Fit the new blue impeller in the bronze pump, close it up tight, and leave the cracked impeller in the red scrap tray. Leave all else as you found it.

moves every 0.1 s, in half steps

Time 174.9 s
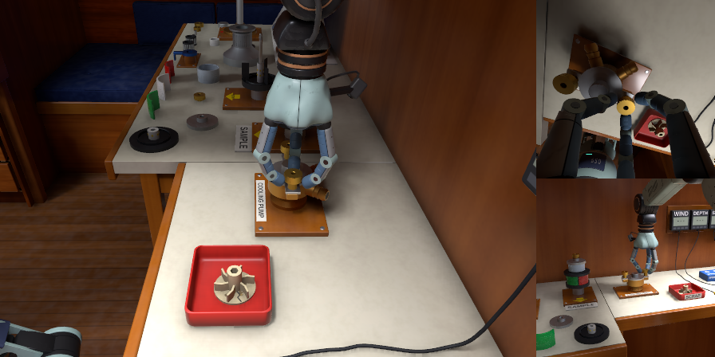C534 R510580372500600500492500400029t500478646i520512647m480512647e427490364

R500500500501390502500t500499500
R502500499501392502500
R500500500500392500500
R500500500502390499500
R500498500501390502500
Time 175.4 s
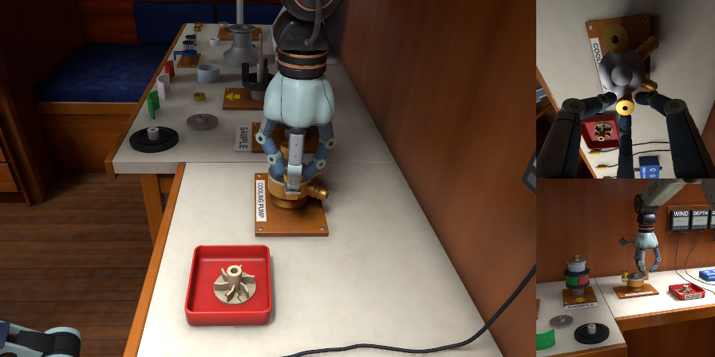C534 R510580372500600500588500453031t500477647i520512647m480512647e427490363

R499500498501390502500
R500500500500390500500
R500500500500390500500
R500500500501392502500
R500500500501392502500
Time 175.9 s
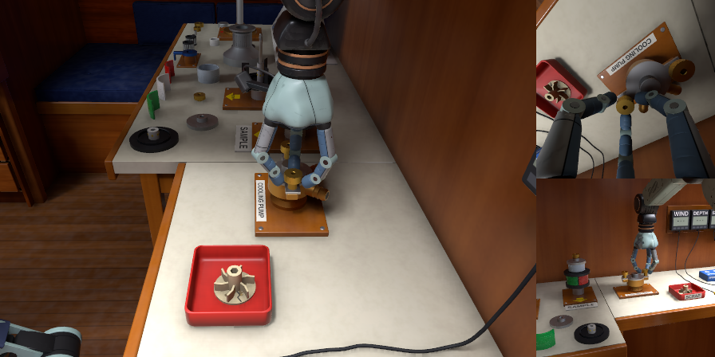C534 R510580372500600500586500552031t500477647i520512647m480512647e427490363

R500500500500390500500
R500500500500390500500
R500500500500390500500
R500500500500392500500
R500500500501390502500
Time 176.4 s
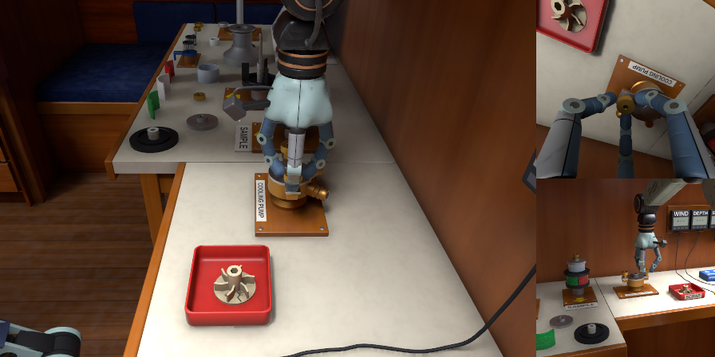C534 R510580372500600500508500600031t500477647i520512647m480512647e427490363

R500500500501390502500
R500500500500390500500
R500500500502390499500
R500500500500390500500
R500500500500390500500
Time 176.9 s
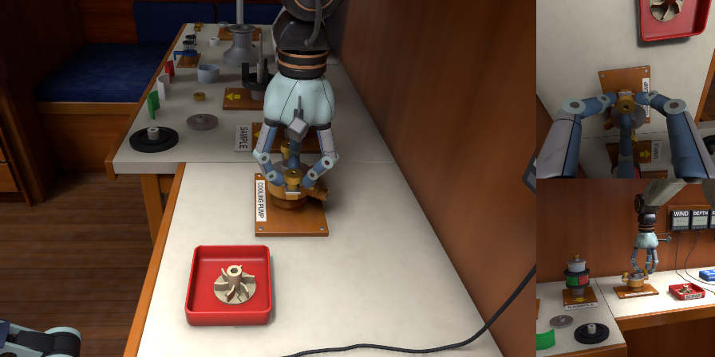C534 R510580372500600500412500548031t500477647i520512647m480512647e427490363

R500500500501416502500
R500500500500460500500
hold
hold
hold
Rt500505500i495497500m504497500
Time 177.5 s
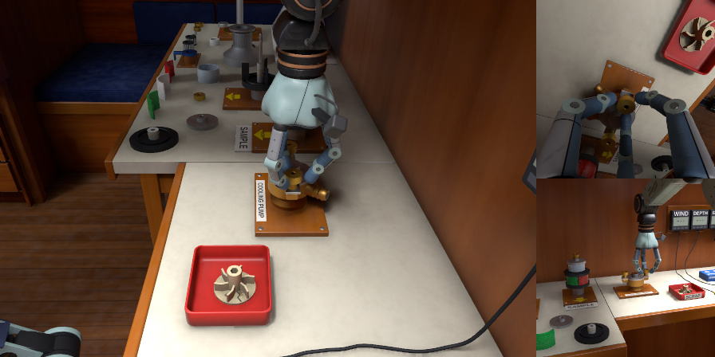C534 R510580372500600500401500511031t500477647i520512647m480512647e427490364

hold
R499500498501502502500t500505500i495497500m504497500
R499500498501506502500t500505500i499499499m505497500
R500500500500512500500t500503499i496497498m504498498
R498498501500524500500t500507496i490494495m509495495
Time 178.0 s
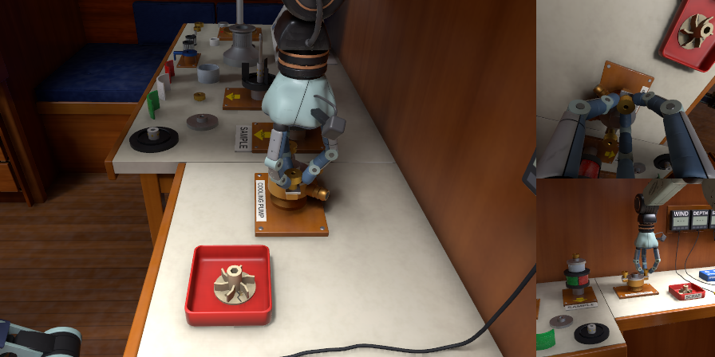C534 R510580372500600500401500514022t500481647i517510647m483509647e427490363

R498500501500558500500t500510495i485492493m513492493
R500500500499592498500t500510495i487494493m511493494
R500498500499604498500i486494494
R500498500500608500500t500511495i485493493m512492493
R500498500500608500500t500512494i484492491m514491491
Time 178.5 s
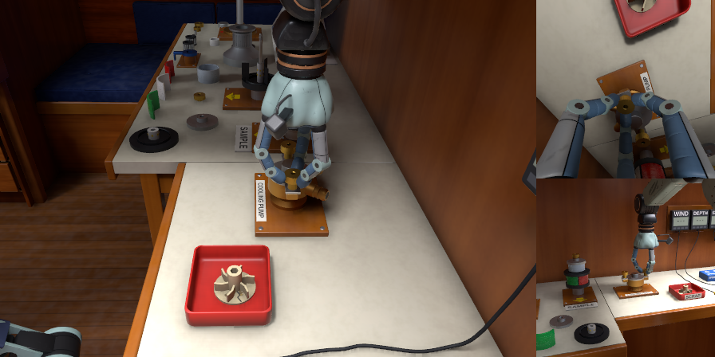C534 R510580372500600500435500576020t500482646i516509647m485509646e427490363

R500498500498608501500t500513494i483492491m515491491
R500498500500608500500
R500498500500606500500
R498498501500608500500
R498498501500608500500
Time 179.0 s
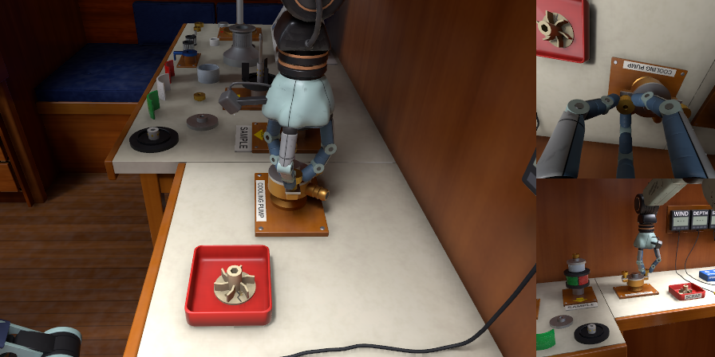C534 R510580372500600500541500591019t500482646i516509647m485509646e427490363

R498498501500608500500
R500498500498608501500
R500498500498608501500
R498498501499608498500
R498498501499608498500
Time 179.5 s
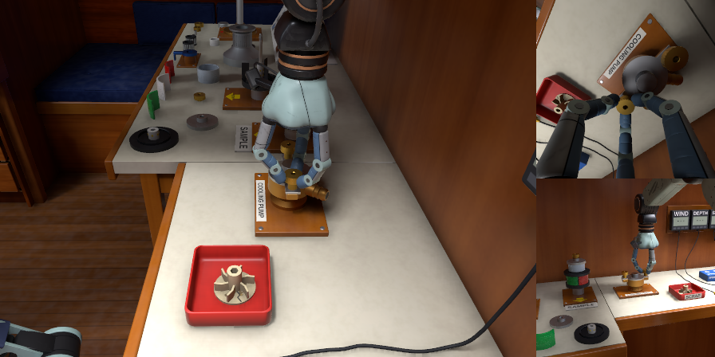C534 R510580372500600500599500512020t500482646i515509646m485509646e427490363

R500498500500608500500
R500500500500610500500m515490491
R500498500499608498500
R500498500500608500500
R500500500500606500500
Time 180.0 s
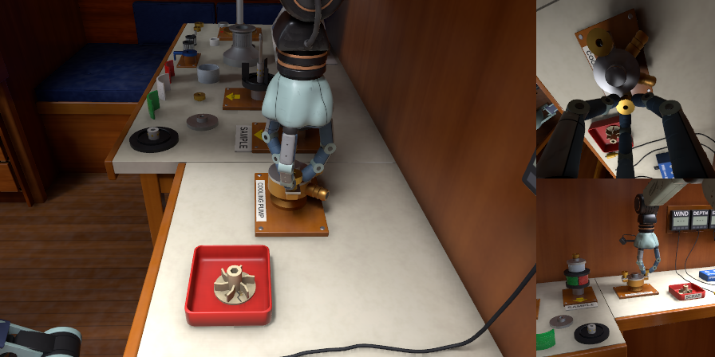C534 R510580372500600500569500428020t500482646i515509647m484509646e427490363

R500498500498606501500
R500498500498608501500
R500500500499608498500
R500498500499610498500
R500498500500610500500
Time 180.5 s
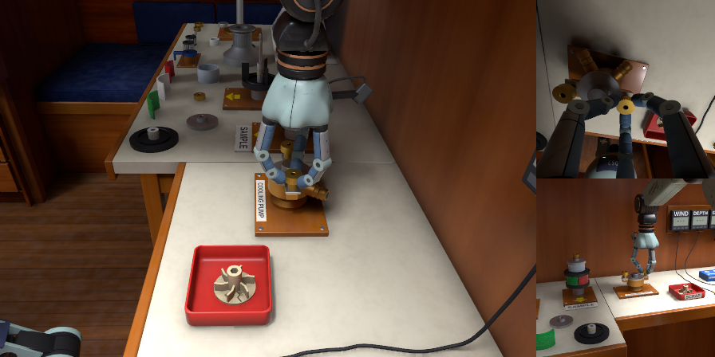C534 R510580372500600500464500407020t500482646i515509647m484508646e427490363

R500500500500608500500
R498498501499606498500
R500498500498600501500
R500500500500562500500
R500498500500522500500
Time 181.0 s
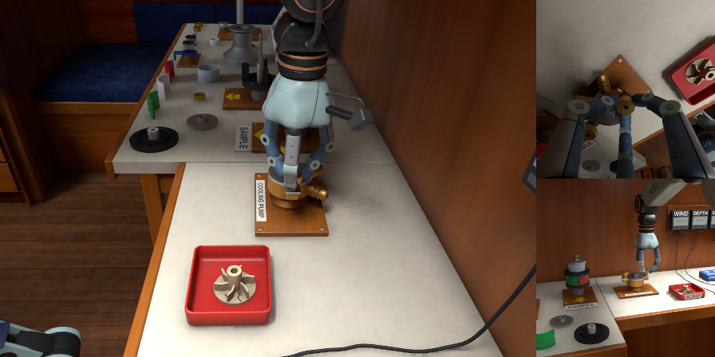C534 R510580372500600500405500468019t500482646i515509646m484509646e427490363

hold
hold
hold
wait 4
R498498501500498500500t500506497i492495496m508495496
R498498501500490500500t500499500i499500500m501500500
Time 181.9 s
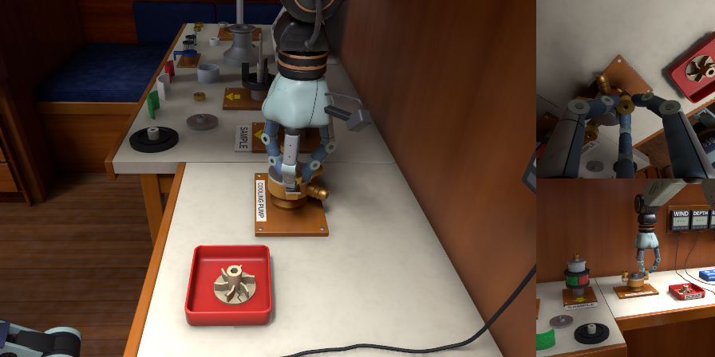C534 R510580372500600500405500469020t500482646i516509647m484508646e427490363

R500498500500454500500t500498500i502501500m498501500
R500498500500416500500t500496500i503502500m496502500
R500500500500398500500
R500500500500396500500
R500502500501396502500i502501500m499501500
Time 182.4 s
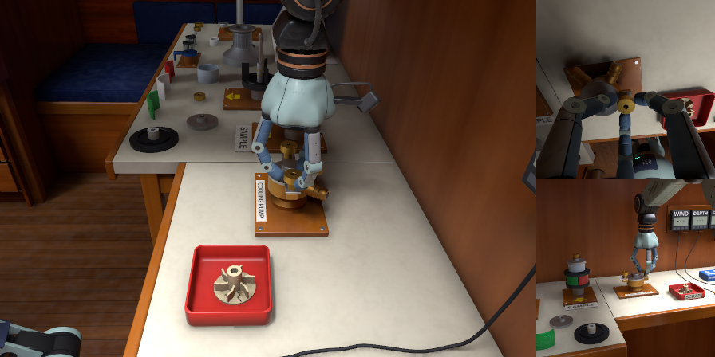C534 R510580372500600500450500413028t500477646i519511647m480510646e427490364

R500502500501394502500m500501500
R500500500502396499500i501500500m500501500
R500498500502396499500
R499500498501394502500
R500502500501396502500t500499500
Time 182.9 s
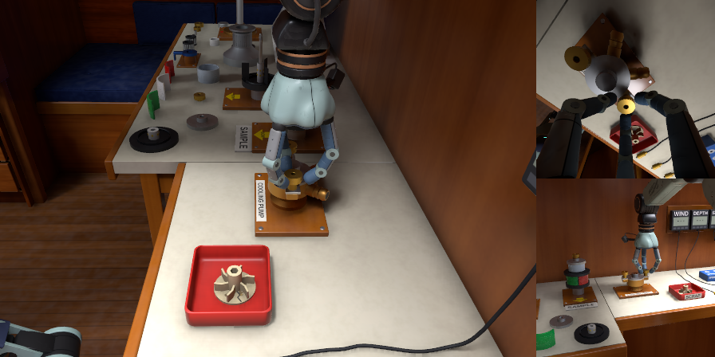C534 R510580372500600500546500411030t500477646i520512647m480511646e427490363

R500500500500396500500
R500500500500396500500
R500500500500394500500
R500500500500396500500
R500500500501396502500
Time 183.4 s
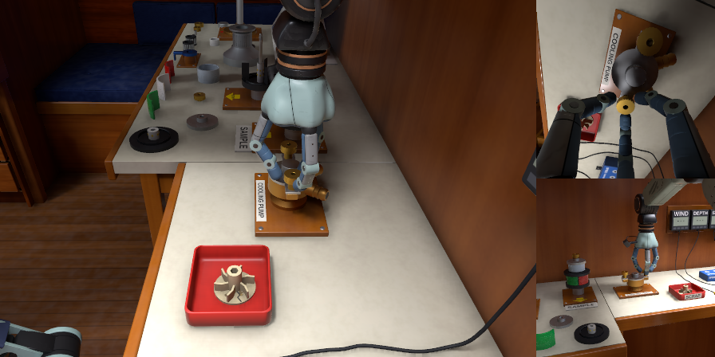C534 R510580372500600500600500491030t500476646i520512647m480511646e427490363

R500500500501398502500
R500500500500396500500
R500500500500394500500
R500500500500396500500
R500500500501396502500
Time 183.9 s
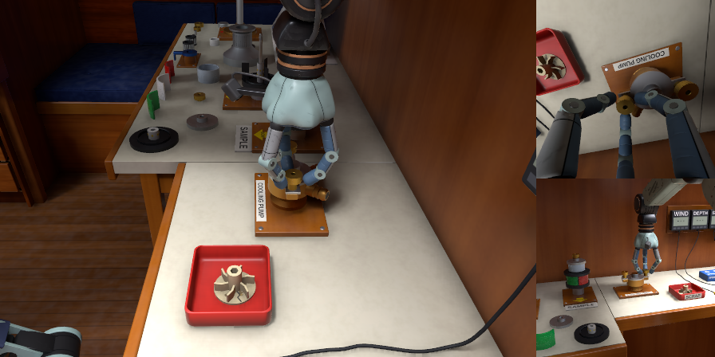C534 R510580372500600500562500578030t500476646i520512647m480511646e427490363

R500500500501396502500
R500500500500394500500
R500500500502394499500
R500500500500396500500
R500500500500396500500
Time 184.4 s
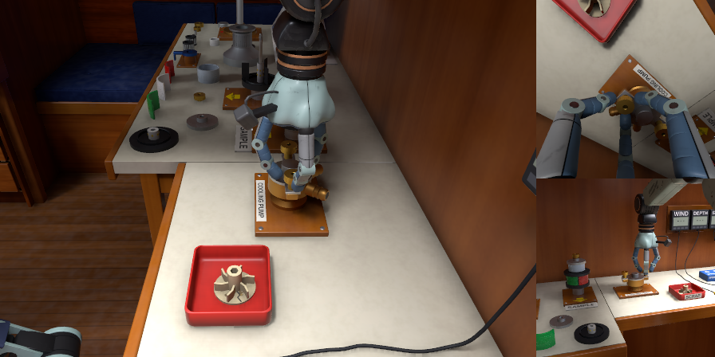C534 R510580372500600500468500595030t500476646i520512647m480511646e427490363

R500500500501404502500
R500500500500440500500
R500500500
R500498500500496500500
R500500500
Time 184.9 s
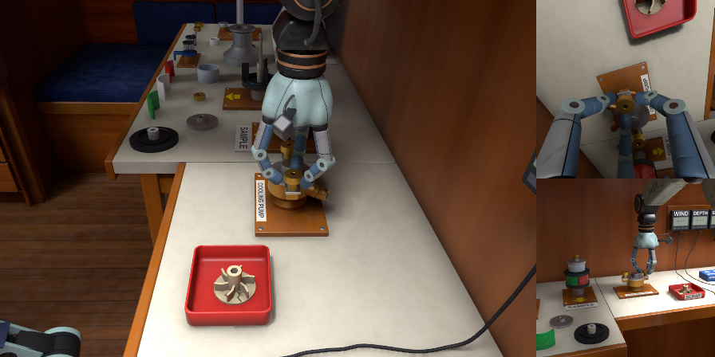C534 R510580372500600500428500570030t500476646i520512647m480511646e427490363

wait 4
R500502500
hold
hold
hold
Rt500505500i495497500m504498500
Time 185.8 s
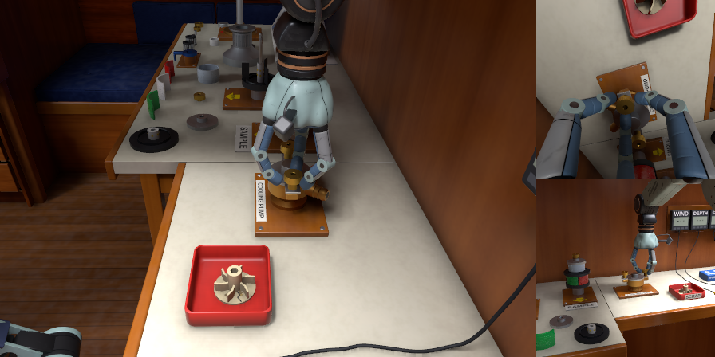C534 R510580372500600500428500570030t500476646i520512647m480511646e427490363

R500498500500502500500
Rt500505500i495497500m504498500
R500498500500504500500t500499500m504498500
R500498500500512500500t500501500i498498499m501499500
R500498500500526500500t500506498i492495496m506496497
